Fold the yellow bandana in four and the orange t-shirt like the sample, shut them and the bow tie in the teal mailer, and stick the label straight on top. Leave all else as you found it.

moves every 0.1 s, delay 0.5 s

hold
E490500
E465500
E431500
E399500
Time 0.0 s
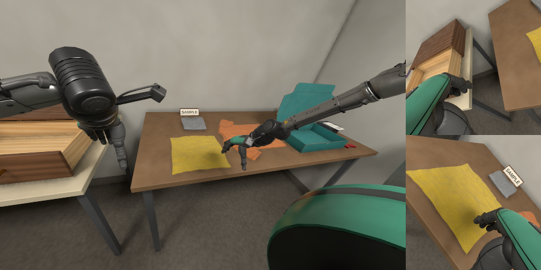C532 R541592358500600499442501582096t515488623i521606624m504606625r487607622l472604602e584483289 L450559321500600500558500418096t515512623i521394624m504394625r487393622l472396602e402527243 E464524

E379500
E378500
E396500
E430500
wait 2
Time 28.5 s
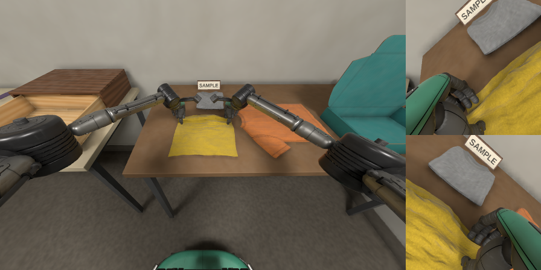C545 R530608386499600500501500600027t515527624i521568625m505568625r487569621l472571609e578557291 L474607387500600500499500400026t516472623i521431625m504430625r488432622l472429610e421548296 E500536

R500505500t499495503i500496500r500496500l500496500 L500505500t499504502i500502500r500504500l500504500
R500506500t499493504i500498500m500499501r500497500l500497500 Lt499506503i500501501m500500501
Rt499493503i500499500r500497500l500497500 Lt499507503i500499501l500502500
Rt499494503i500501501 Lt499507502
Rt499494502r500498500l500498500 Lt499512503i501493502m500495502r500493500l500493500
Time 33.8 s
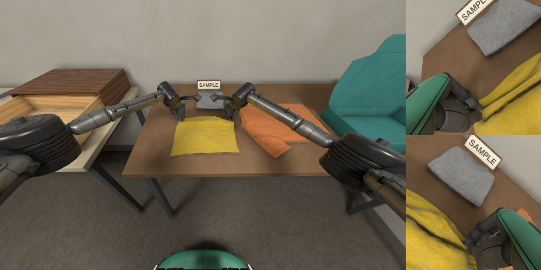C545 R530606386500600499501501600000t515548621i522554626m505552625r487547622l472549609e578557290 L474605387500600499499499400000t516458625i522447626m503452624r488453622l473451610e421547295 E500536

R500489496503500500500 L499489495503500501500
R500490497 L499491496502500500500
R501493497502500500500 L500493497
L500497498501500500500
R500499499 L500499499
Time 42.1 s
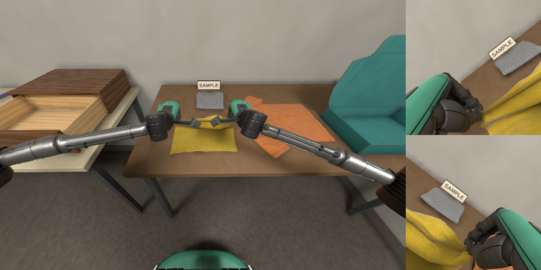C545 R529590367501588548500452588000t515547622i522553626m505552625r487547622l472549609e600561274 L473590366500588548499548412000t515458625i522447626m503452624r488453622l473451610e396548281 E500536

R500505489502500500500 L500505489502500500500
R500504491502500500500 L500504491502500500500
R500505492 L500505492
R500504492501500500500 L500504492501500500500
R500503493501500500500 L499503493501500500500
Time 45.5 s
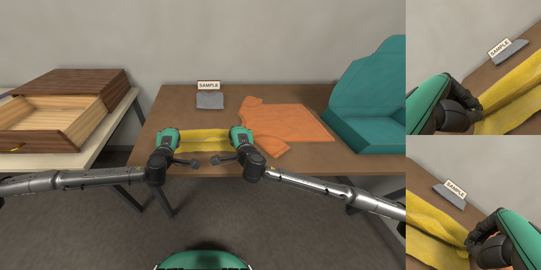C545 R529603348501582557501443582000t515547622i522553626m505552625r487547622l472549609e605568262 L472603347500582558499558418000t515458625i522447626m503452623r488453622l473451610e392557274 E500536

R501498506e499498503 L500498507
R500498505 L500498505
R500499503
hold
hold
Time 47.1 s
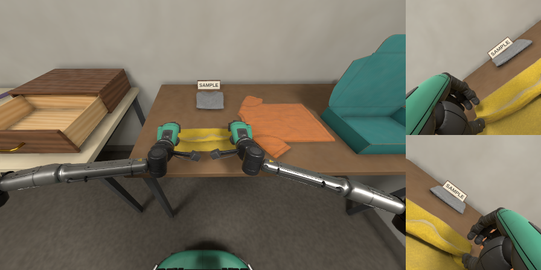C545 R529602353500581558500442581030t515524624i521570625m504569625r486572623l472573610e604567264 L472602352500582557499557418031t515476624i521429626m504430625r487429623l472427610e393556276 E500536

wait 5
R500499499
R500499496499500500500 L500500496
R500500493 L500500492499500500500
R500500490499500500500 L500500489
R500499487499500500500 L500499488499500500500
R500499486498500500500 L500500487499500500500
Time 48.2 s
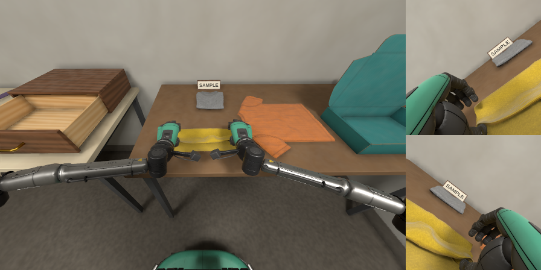C545 R529602353500581558500442581041t515519624i521575625m504574626r488575621l472576609e604567264 L472602352500582557499557418039t515481624i521426625m504426625r487425621l472423609e393556276 E500536

R500499486 L500500487
R501500487497501499500 L500500487498500500500
R500499487496500499500 L500499487497500500500e496495498
R501497488495500500500 L498497488495500500500
R502495489494500500500 L497494489494500500500
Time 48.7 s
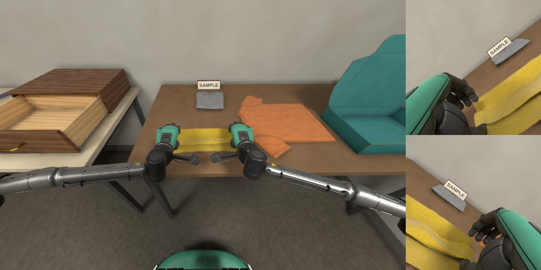C545 R529602349500582557500443582041t515519624i521575625m504574626r488575621l472576609e606567263 L472602348500583556499556417039t515481624i521426625m504426625r487425621l472423609e392556274 E500536

R503492490493500500500 L496492490493500500500
R504490490493500500500 L496490491492500500500
R504488491492500500500 L495488491492500500500
R506487492492500500500 L493487492493500500500
R506486493493500500500 L493487494493500500500
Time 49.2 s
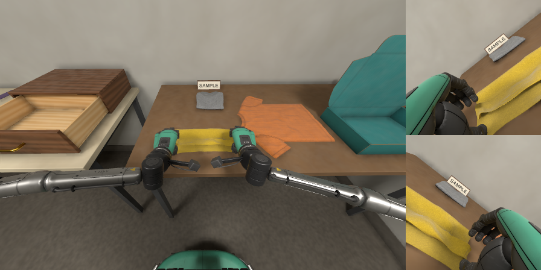C545 R529601342501586551500449586041t515519624i521574625m504574626r488575621l472576609e607566261 L472602341500586551499551414039t515481624i521426625m504426625r487425621l472423609e390555273 E500536

R506487494493500500500 L493487495493500500500
R507486495493500500500 L493486496492500500500
R507486495493500500500 L493486496493500500500
R507485496493500500500e505486502 L493485496493500500500
R507485496493501500500 L492486497494500500500
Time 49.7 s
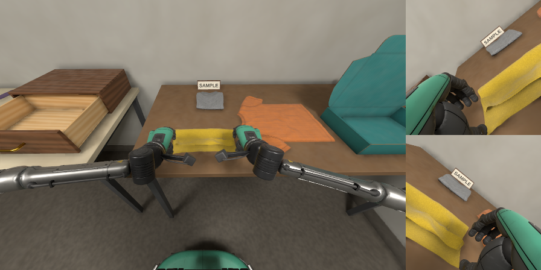C545 R532596337501592540500460592041t515519624i521574625m504574626r488575621l472576609e610562261 L469597336500592540499540408039t515481624i521426625m504426625r487425621l472423609e387551271 E500536

R507485497494500500500 L492485498494500500500
R507486498495500500500 L493486498494500500500
R508487499495500500500 L493486498495500500500
R507487499495500500500 L494488499496500500500
R506489499496500500500 L494489500496500500500
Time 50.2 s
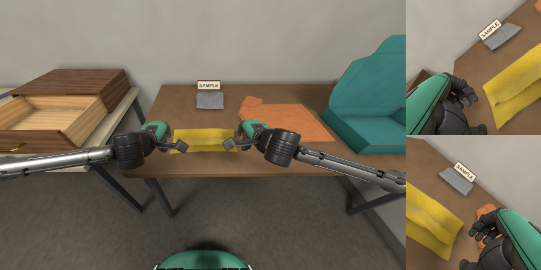C545 R535590334501596528501472596041t515519624i521574625m504574626r488575621l472576609e613556261 L465590334500596528499528404039t515481624i521426625m504426625r487425621l472423609e384545269 E500536

R504491499497500500500 L495491500
R503495500 L497494500498500500500
R501498500
hold
hold
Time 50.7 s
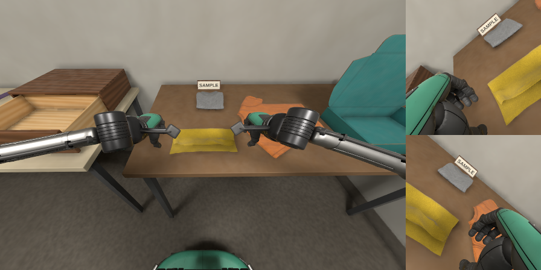C545 R539583333501598519501481598040t515519624i521574625m504574626r488575621l472576609e615551260 L462583333500598520499520402039t515481624i521426625m504426625r487425621l472423609e381541266 E500536

R497501501499500500500t500502500i500499500m500499499r500498500l500499500 L503501501t500497500i500501500r500502500l500502500e503497504
R494502502t500508499i500496499m500497499 L506503503499499500500t500492499i500504500m500502500
R491503503498500500500t500502500i500499500m500499500 L509503504498500500500t500497500i500501500m500501500
R490505504498500500500t500507500i500497500m500498500 L510505505497500500500t500501500
R489506505497500500500t499497501i500501501m500500501 L511505506497500500500i500499500
R488506506497500500500 L511506507
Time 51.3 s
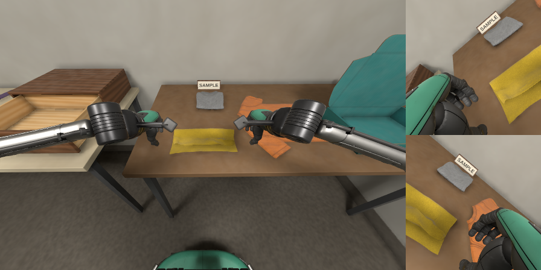C545 R540581333501598517501483598040t515519624i521574625m504574626r488575621l472576609e615550260 L461581333500598517499517402039t515481624i521426625m504426625r487425621l472423609e381540266 E500536

R488506506497500501500i500501500 L511506507497500500500
R488508507497500500500 L512507508497500500500
R489509507497500500500 L512508509497500500500
R489510508496500500500m500500499 L511510509497500500500
R491511508496500501500 L510510509496500500500
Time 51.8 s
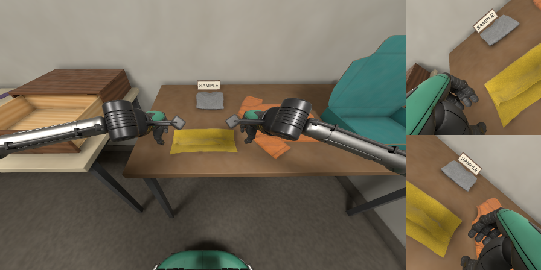C545 R536584334501599514501486599032t515525624i521572625m504572625r488573621l472575609e611552265 L465584335500599514499514401035t515478624i521427625m504427625r487427621l472425609e385540271 E500536

R492511508496500500500 L509510509496500499500
R493512509497500500500 L508511510497500499500
R494512509498500500500 L507512510497500500500
R496514509498500500500 L506513510
R497515509498500500500 L505513510498500500500
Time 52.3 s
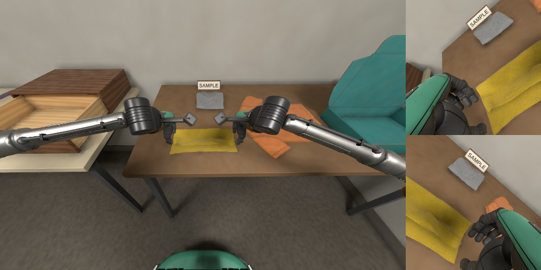C545 R530588338500600508501492600037t515521625i521573625m504572626r488573621l472575609e605556271 L471588339500600508499508400036t515479624i521427625m504427625r487427621l472425609e391542278 E500536

R497515510498500500500e494502505 L504514511498500500500e508502506
R497513510498500500500 L504514511498500500500
R499511510 L502512510
R500511509 L501511510499500500500
R500510510 L500510510
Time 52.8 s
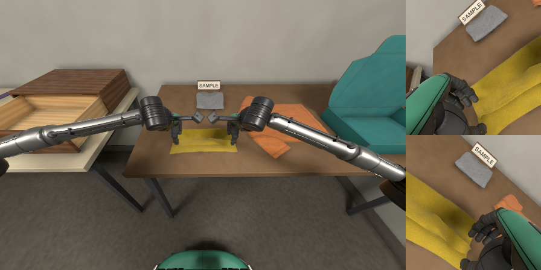C545 R526594342500600502501498600037t515521625i521573625m504572625r488573621l472575609e601559275 L475594343500600502499502400036t515479624i521427625m504427625r487427621l472425609e396545282 E500536

R500509510 L500510510
R500507510 L500508509
R500506509 L499507508
R500504508 L499505507
R500503506 L500504506
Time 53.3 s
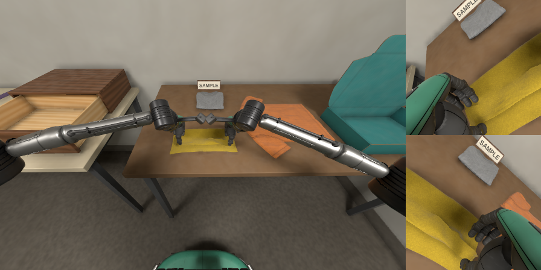C545 R525601347500600499501501600037t515521625i521573625m504572625r488573621l472575609e598560277 L477600349500600499499499400036t515479624i521427625m504427625r487427621l472425609e400546285 E500536

R500502504 L501502503
L500501501
hold
hold
hold
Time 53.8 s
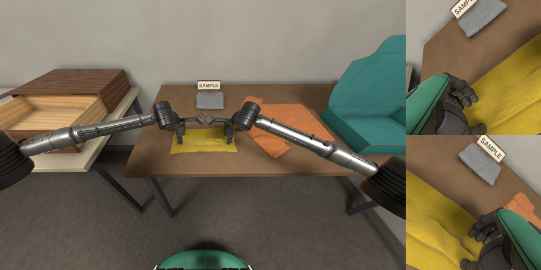C545 R525605352500600499501501600037t515521625i521573625m504572625r488573621l472575609e595561278 L476605353500600499499499400036t515479624i521427625m504427625r487427621l472425609e402548286 E500536

L500500500
R501501500 L500501500
hold
R500502500 L500502499
hold
R500502499 L500502500
R500501499 L500501500
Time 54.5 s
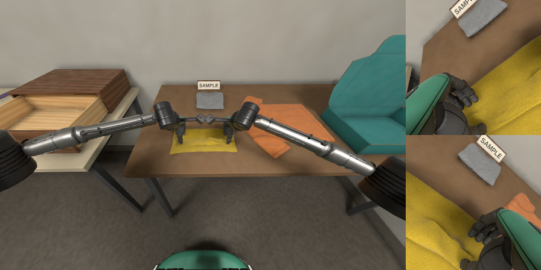C545 R525606353500600499501501600037t515521625i521573625m504572625r488573621l472575609e595561278 L477606354500600499499499400036t515479624i521427625m504427625r487427621l472425609e402549286 E500536

R500502499
L500501500
R500502500 L500501500
L500502500
R500502500
